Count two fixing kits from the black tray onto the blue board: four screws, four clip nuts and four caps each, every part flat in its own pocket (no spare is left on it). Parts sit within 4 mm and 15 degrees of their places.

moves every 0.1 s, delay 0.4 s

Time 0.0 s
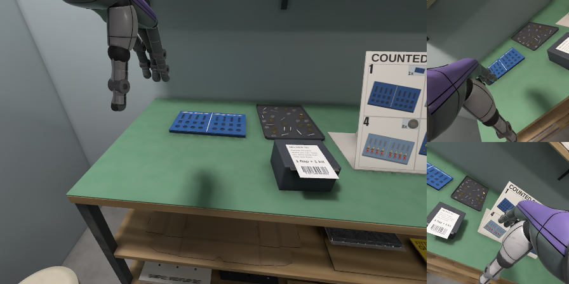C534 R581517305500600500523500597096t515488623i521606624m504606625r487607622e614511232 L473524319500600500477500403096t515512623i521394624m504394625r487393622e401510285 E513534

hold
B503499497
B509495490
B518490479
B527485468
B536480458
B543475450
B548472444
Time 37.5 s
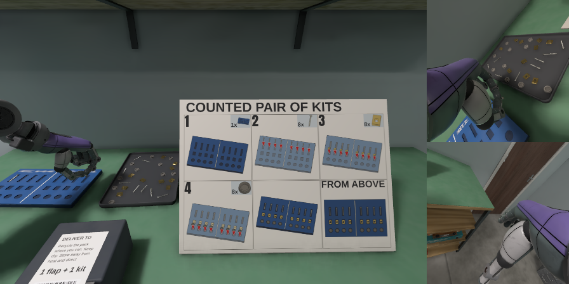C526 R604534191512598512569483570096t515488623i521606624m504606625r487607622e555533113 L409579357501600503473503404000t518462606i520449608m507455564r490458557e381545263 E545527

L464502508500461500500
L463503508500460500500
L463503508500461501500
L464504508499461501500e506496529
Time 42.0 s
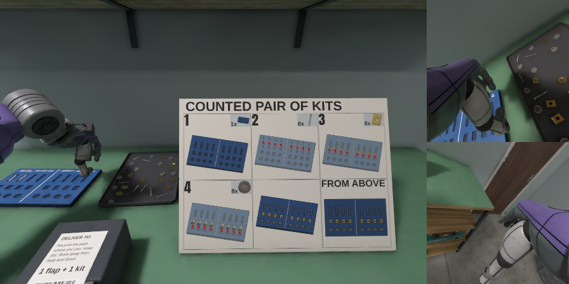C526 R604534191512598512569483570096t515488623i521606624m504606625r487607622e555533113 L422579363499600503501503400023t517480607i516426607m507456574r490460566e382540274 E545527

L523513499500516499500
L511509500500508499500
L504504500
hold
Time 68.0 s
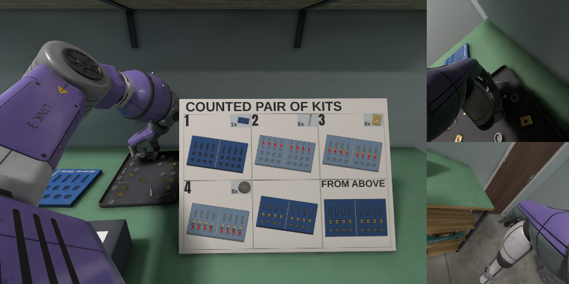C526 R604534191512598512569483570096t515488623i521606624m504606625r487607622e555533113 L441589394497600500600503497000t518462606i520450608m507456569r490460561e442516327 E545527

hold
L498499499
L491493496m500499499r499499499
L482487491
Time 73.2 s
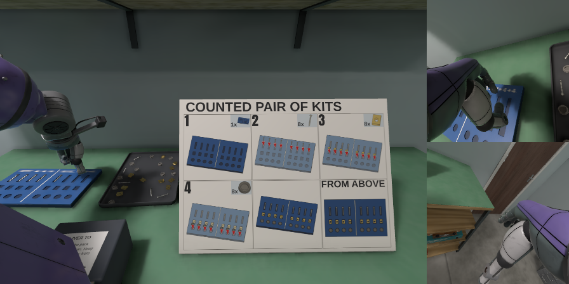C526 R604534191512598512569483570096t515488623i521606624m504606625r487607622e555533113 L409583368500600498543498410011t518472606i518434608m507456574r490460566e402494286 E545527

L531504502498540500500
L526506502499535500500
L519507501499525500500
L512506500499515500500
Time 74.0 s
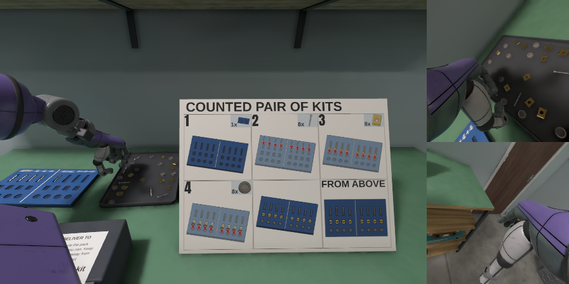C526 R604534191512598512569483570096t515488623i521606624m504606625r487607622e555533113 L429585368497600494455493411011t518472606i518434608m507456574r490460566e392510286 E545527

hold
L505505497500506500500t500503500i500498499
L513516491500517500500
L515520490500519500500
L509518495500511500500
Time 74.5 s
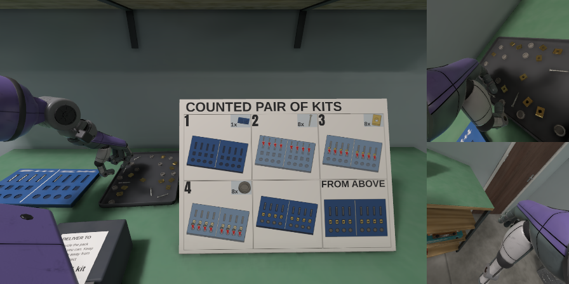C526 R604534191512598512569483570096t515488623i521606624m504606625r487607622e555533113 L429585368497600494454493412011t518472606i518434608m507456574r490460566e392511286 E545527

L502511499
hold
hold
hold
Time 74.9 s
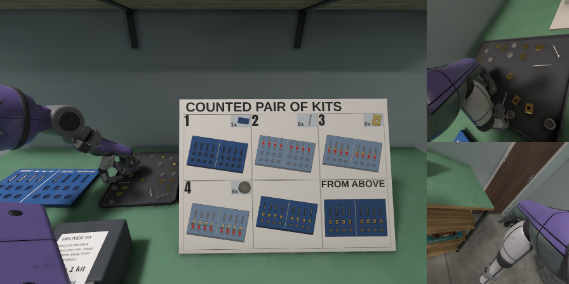C526 R604534191512598512569483570096t515488623i521606624m504606625r487607622e555533113 L434592365496600495437493423015t518474606i518433607m507456574r490460566e391516288 E545527

hold
Lt499500501
Lt500498501i500502501
Lt500495501i500504501
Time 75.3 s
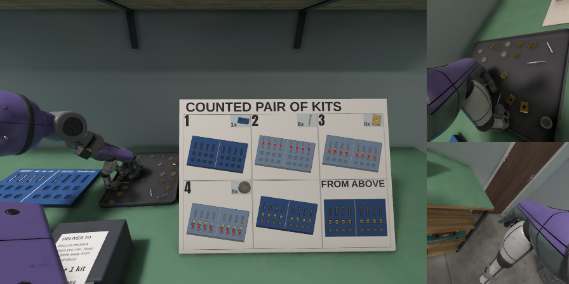C526 R604534191512598512569483570096t515488623i521606624m504606625r487607622e555533113 L434593366496600495436493423015t517474606i518433607m507456574r490460566e391517288 E545527

Li500505500
Li500505500
Lt500498500i501505500
Lt500498500i501505500
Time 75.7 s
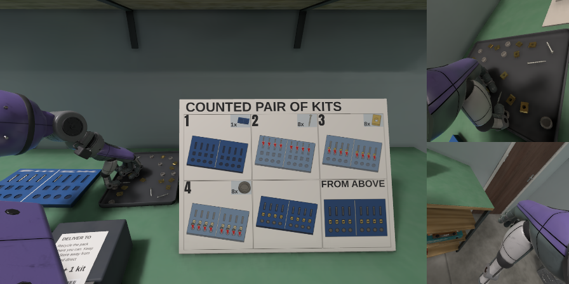C526 R604534191512598512569483570096t515488623i521606624m504606625r487607622e555533113 L434593366496600495436493423013t517473606i518433608m507456574r490460566e391517288 E545527

Lt500498500i501505500
Lt500497500i500505500
Lt500497500i500505500
Lt500496500i500505500
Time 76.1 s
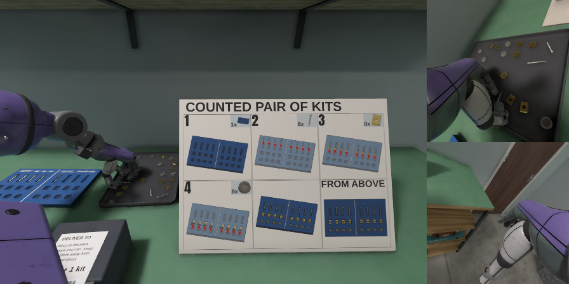C526 R604534191512598512569483570096t515488623i521606624m504606625r487607622e555533113 L434593365496600495436493423006t518469606i518440608m507456574r490460566e391517288 E545527

hold
Lt500497500
Lt500497500
Lt500497500
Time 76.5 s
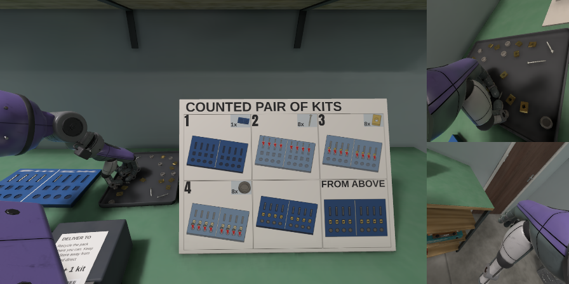C526 R604534191512598512569483570096t515488623i521606624m504606625r487607622e555533113 L434593366496600495436493423000t518465607i519446608m507456574r490460566e391517288 E545527

Lt500496500
Lt500498499
Lt500498498i500503498m500500499r500500499
Lt501497497i501505497m500500497r500500497
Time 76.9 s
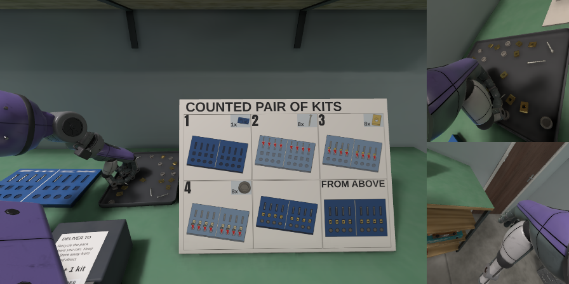C526 R604534191512598512569483570096t515488623i521606624m504606625r487607622e555533113 L434593365496600495436493423000t518462607i519448608m507456574r490460566e391517288 E545527

hold
L500496500m500500497r500500497
L500490500m500500497r500500497
L500485500m500500497
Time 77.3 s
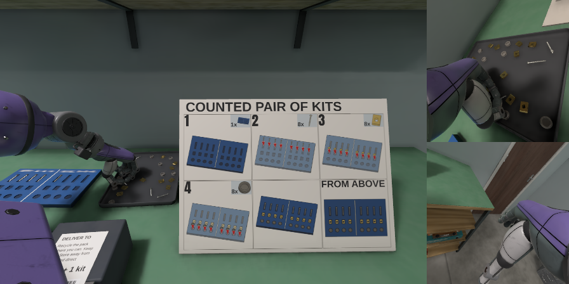C526 R604534191512598512569483570096t515488623i521606624m504606625r487607622e555533113 L434593365496600495436493423000t517461606i519448608m507456574r490460566e391517288 E545527

L500484500t500496498m500500497r500500497
L500489500
Lm500500497r500499497
L500500500499500500500
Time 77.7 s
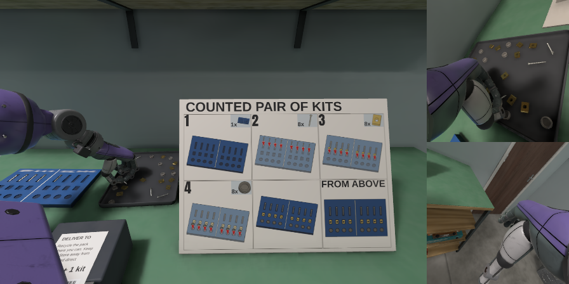C526 R604534191512598512569483570096t515488623i521606624m504606625r487607622e555533113 L434590365496600495436493423000t518461606i519448608m507456569r490459561e391516287 E545527

hold
hold
L492494501500505501500
L482489501500511501500
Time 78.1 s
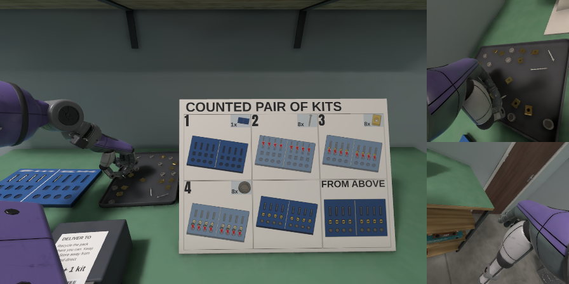C526 R604534191512598512569483570096t515488623i521606624m504606625r487607622e555533113 L434587365496600494436493423000t518461606i519448608m507456566r490459558e390515286 E545527

L467489502500520500500
L455492502500528500500
L449495503500532500500
L450498503500532500500
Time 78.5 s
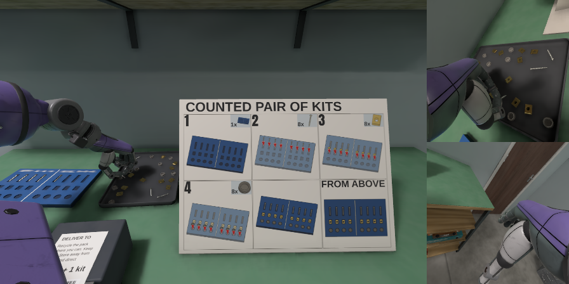C526 R604534191512598512569483570096t515488623i521606624m504606625r487607622e555533113 L431585366494600494433492426000t518461606i519448608m507456565r490459558e389517286 E545527

L452501502499531500500
L453504502499529501500
L463507502500523501500
L475509501499516501500
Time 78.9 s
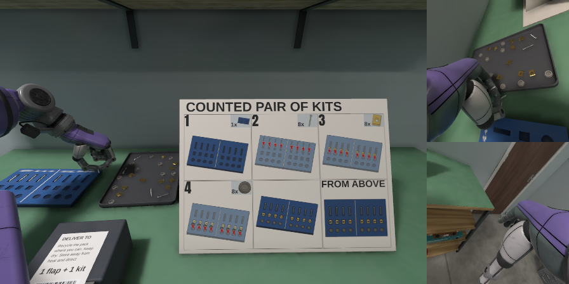C526 R604534191512598512569483570096t515488623i521606624m504606625r487607622e555533113 L412582367493600498409493459000t518461606i519448608m507456565r490459558e389526290 E545527

L486507500499509501500
L495504500
hold
hold
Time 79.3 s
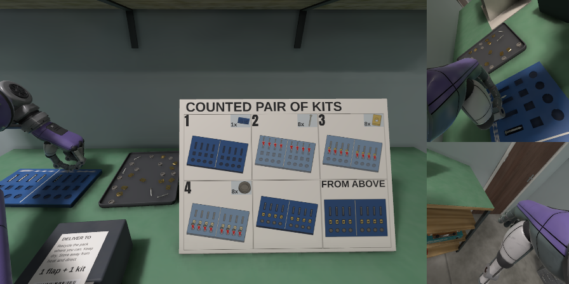C526 R604534191512598512569483570096t515488623i521606624m504606625r487607622e555533113 L395584367494600501400494496000t518461606i519448608m507456565r490459558e398533303 E545527

L500507501
L499513502500500501500
L500513502
L500509501
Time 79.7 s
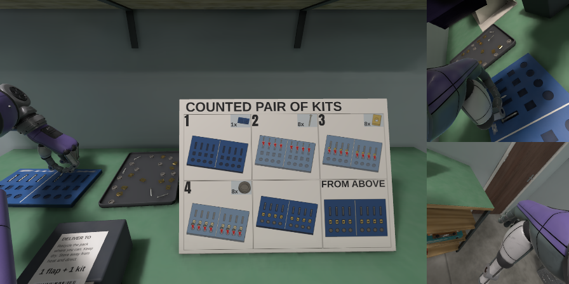C526 R604534191512598512569483570096t515488623i521606624m504606625r487607622e555533113 L393585367493600500400493502000t518461606i519448608m507456565r490459558e399534306 E545527

hold
hold
hold
Lt500498500i500502499
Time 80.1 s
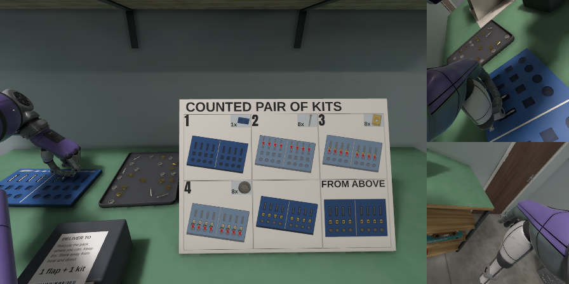C526 R604534191512598512569483570096t515488623i521606624m504606625r487607622e555533113 L392590368493600500400493502000t518461606i519448608m507456565r490459558e400535307 E545527

Lt500499500i500501500
Lt500501500i500499500
Lt500502500i500498500
Lt500503500i500497500
Lt500507501i499492500m500500502r500501503
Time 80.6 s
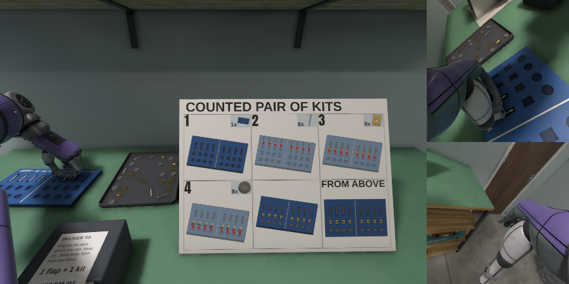C526 R604534191512598512569483570096t515488623i521606624m504606625r487607622e555533113 L392590368493600500400493502000t518461607i519448608m507456565r490459558e400535307 E545527

Lt500504500m500500506r500501505
Lr500501506
Lm499500506r500500505
hold
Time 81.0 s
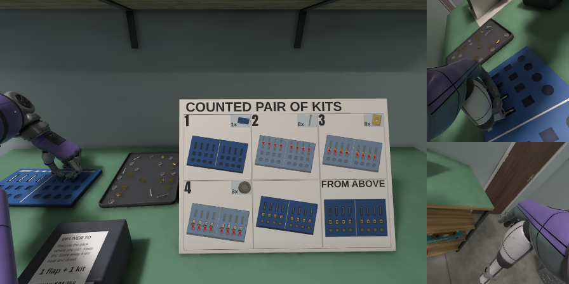C526 R604534191512598512569483570096t515488623i521606624m504606625r487607622e555533113 L392590368493600500400493502000t518465607i519444608m507456566r490459558e400535307 E545527

Lr500500502
Lm500500501
L500497500
L500493500m500500501
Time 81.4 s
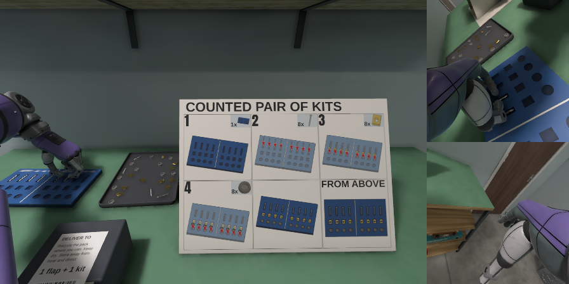C526 R604534191512598512569483570096t515488623i521606624m504606625r487607622e555533113 L392590368493600500400493502004t518467607i518439608m506456572r490460565e400535307 E545527

L505489499500499500500
L514485498500498499500
L528484497500496499500
L545486495500494498500
